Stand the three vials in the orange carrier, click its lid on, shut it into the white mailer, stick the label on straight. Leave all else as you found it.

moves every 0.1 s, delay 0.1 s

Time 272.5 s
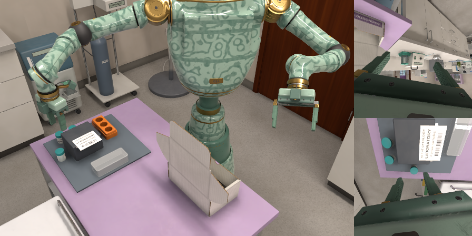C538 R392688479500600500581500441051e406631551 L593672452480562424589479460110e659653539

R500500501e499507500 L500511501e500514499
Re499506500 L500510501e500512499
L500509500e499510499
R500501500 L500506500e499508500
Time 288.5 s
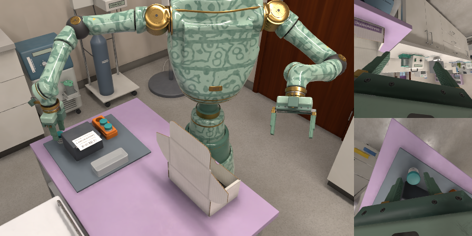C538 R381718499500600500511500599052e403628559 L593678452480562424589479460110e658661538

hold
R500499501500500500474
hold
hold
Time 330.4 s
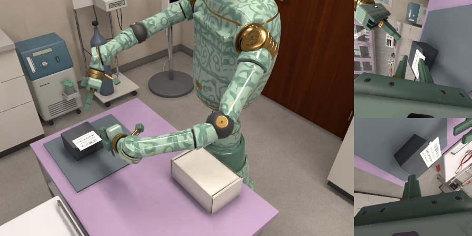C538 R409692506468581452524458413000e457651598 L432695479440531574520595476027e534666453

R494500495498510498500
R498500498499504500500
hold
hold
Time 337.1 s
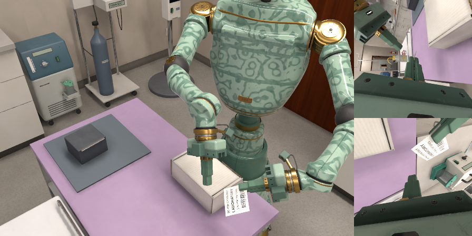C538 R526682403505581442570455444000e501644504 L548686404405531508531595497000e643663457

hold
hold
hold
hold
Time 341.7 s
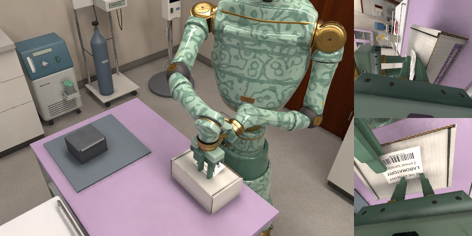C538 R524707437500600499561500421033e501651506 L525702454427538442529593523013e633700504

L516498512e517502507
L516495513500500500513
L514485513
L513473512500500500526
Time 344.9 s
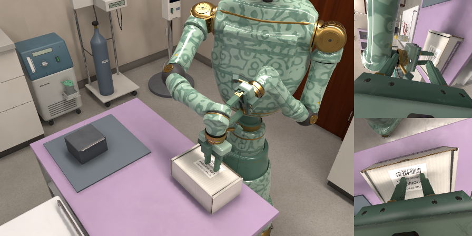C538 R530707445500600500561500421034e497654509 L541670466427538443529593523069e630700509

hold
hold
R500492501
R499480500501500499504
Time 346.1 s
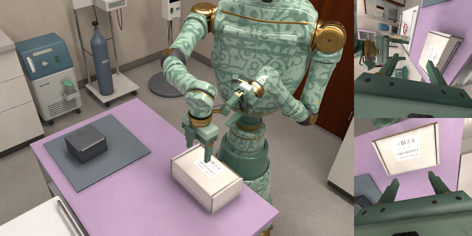C538 R514677432501600500561500421074e499633502 L541670466427538442529593523069e630700509

R478475482
R484482487
R491489493
hold
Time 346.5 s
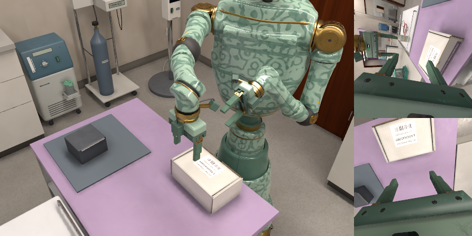C538 R507669426501600500561500421080e510622498 L541670466427538442529593523069e630700509

hold
hold
hold
hold
hold
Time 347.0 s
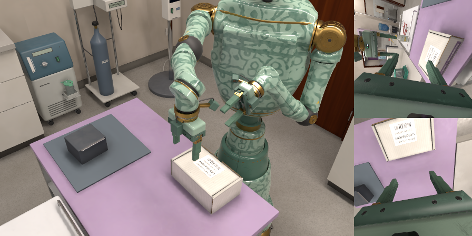C538 R507669426500600500561500421080e510622498 L541670466427538443529593523069e630700509

R501500500
hold
hold
R500499500
hold
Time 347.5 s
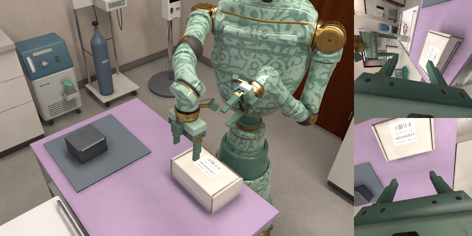C538 R507669426500600500561500421080e511622498 L541670466427538443529593523069e630700509

hold
hold
hold
hold
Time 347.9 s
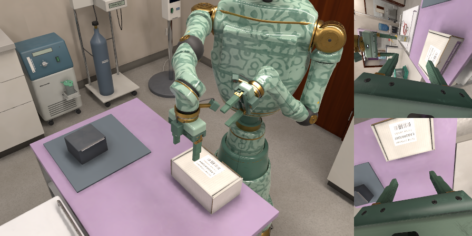C538 R507669426500600500561500421080e511622498 L541670466427538443529593523069e630700509

hold
hold
hold
hold
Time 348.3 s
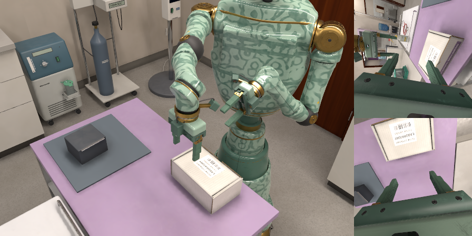C538 R507669426500600500561500421080e511622498 L541670466427538443529593523069e630700509

done
